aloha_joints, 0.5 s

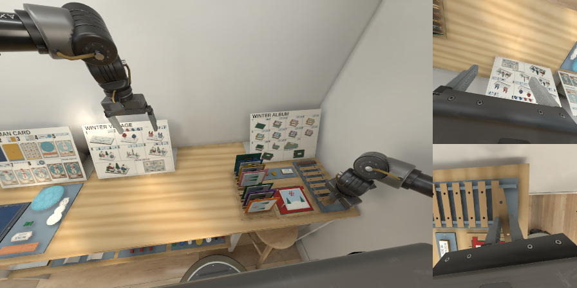R joints 23 76 -45 110 -79 -37 17, 336 -576 66, 7 -30 -95, -98 -19 -1, 19. L joints 124 22 -120 91 -75 31 154, 562 220 379, 0 0 -100, 0 100 0, 110. Torso joints 802. Base. Camera 130 -10 713, 69 -9 -72, -13 -99 0
[2.166, 0.388, -2.087, 1.581, -1.301, 0.545, 2.694, 1.00, 0.396, 1.334, -0.784, 1.928, -1.371, -0.639, 0.296, 0.17, 0.802, 0.000, 0.000, 0.000]

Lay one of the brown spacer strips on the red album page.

[2.166, 0.388, -2.087, 1.581, -1.301, 0.545, 2.694, 1.00, 0.389, 1.310, -0.782, 2.127, -1.266, -0.688, -0.136, 0.00, 0.802, 0.000, 0.000, 0.000]
